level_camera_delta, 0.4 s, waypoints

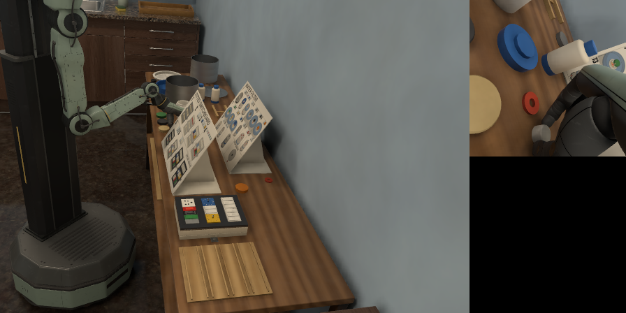R -151 908 1769, 28 91 -30, 78 -3 62, 11, tips 19 34 148, 21 75 150, 8 53 89, -13 48 80. Base. Camera 927, 6 49 87, 99 -12 0

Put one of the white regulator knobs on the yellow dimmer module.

R500486500500500500489t502508499i501493499m500499493r500500494 B500500500
